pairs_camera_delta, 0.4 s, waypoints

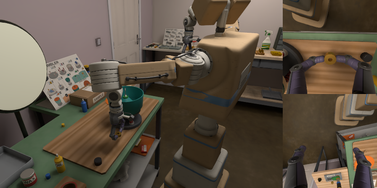R 327 -274 1301, 2 90 44, -62 36 -70, 126, tips 0 -74 146, 0 74 147. L -112 205 880, 1 89 45, -34 43 -84, 24, tips 0 21 129, 0 -19 130. Base. Camera 1495, -1 -90 -45

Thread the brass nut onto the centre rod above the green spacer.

R: position x=+0 y=+0 z=+0 rotation rx=+0.0 ry=+0.0 rz=+0.1 | L: position x=+0 y=-92 z=-30 rotation rx=-0.6 ry=+0.4 rz=+0.2 grip=-14 thumb thumb_x=+0 thumb_y=-6 thumb_z=-3 index index_x=+0 index_y=+9 index_z=-4 | base forward=+0 left=+0 turn_left=+0.0
